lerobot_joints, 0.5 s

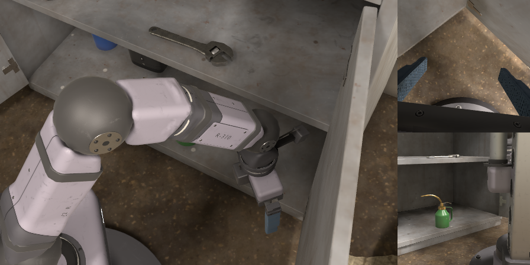R joints -11 29 109 0 39 9, 468 77 293, 5 1 -100, 4 -100 -1, 128. Torso joints 213. Camera 302 -320 1241, 8 53 -85, 96 -25 -7
{"j1.pos": -10.8, "j2.pos": 29.3, "j3.pos": 109.2, "j4.pos": -0.1, "j5.pos": 38.8, "j6.pos": 8.6, "grip.pos": 100, "t1.pos": 212.9}

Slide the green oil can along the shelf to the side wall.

{"j1.pos": -19.6, "j2.pos": 33.1, "j3.pos": 123.2, "j4.pos": 0.5, "j5.pos": 6.8, "j6.pos": 4.1, "grip.pos": 100, "t1.pos": 212.9}
